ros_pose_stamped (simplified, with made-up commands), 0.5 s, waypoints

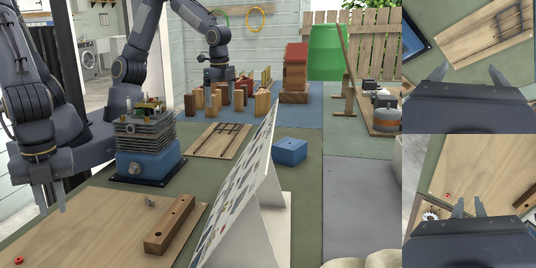R 361 -437 102, 0 0 -100, 70 71 0, 25. L 440 230 173, 0 0 -100, 38 93 0, 98. Base. Camera 926 -806 462, -45 82 -34, 88 47 -5
right_pose: {position: {x: 0.3608, y: -0.4374, z: 0.1019}, orientation: {x: -0.380, y: -0.925, z: -0.001, w: 0.002}}
right_gripper: {position: 0.0251}
left_pose: {position: {x: 0.4403, y: 0.2304, z: 0.1727}, orientation: {x: -0.193, y: -0.981, z: 0.000, w: 0.001}}
left_gripper: {position: 0.0977}
base: {forward: 0.0000, left: 0.0000, turn_left: 0.000}

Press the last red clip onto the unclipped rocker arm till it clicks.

right_pose: {position: {x: 0.3315, y: -0.4790, z: 0.0791}, orientation: {x: -0.551, y: -0.834, z: 0.000, w: 0.002}}
left_pose: {position: {x: 0.4460, y: 0.2417, z: 0.1543}, orientation: {x: -0.149, y: -0.989, z: 0.000, w: -0.001}}
